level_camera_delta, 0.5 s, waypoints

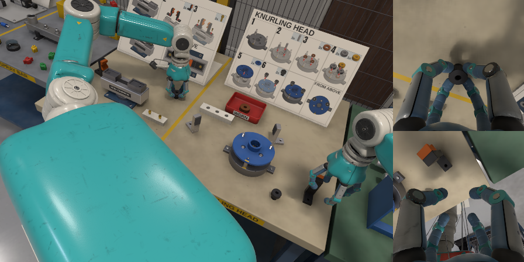R 391 547 372, 0 100 -1, -28 -1 -96, 46, tips 0 -30 123, 30 0 123, 0 30 123, -30 0 123. L 12 655 819, 0 100 0, -71 0 70, 23, tips 0 18 123, 19 0 123, 0 -18 123, -17 0 124. Base. Camera 681, 9 72 69, 99 -13 0

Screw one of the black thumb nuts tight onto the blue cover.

R500500500t500500500i500500500m500500500r500500500 L500469500500500500484t500488494i481500491m500518491r517500491 B500500500
